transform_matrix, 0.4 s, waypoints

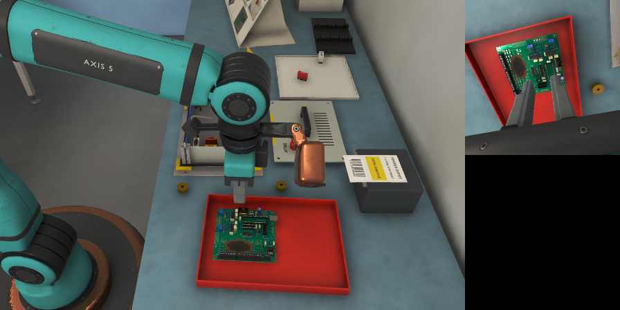R 542 5 110, 0 -1 -100, -5 100 -1, 22. Camera 582 -466 671, -8 70 -70, 99 11 0
matrix: -0.999 -0.054 0.003 0.542 -0.054 0.999 -0.009 0.005 -0.002 -0.009 -1.000 0.110; gripper: 0.022

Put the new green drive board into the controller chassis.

matrix: -0.999 -0.053 -0.001 0.498 -0.053 0.999 -0.003 0.165 0.001 -0.003 -1.000 0.113
